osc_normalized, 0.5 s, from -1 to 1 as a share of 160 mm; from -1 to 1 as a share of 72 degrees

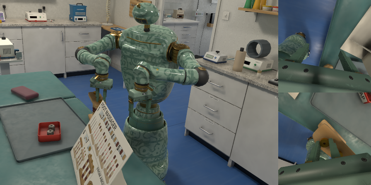R 522 12 876, 0 0 -100, 42 -91 1, 25. L 536 275 896, 0 1 -100, 94 -34 0, 88. Base. Camera 1511 901 1463, -78 -51 -37, -57 82 8

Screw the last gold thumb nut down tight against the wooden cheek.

[0.002, 0.003, 0.003, 0.003, -0.006, -0.835, 0.70, 0.000, 0.000, 0.000, 0.000, 0.000, 0.000, -0.59, 0.000, 0.000, 0.000]
